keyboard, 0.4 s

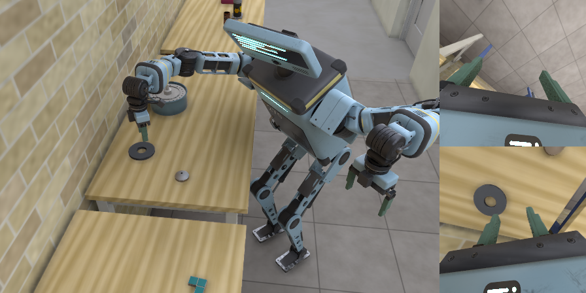R -299 925 1170, 0 100 0, 39 0 -92, 51. L 413 824 745, 0 100 0, 54 0 -84, 110. Base. Camera 1081, 0 65 76, 100 0 0

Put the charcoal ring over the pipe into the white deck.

R> a20 f27 w23 e5 z50
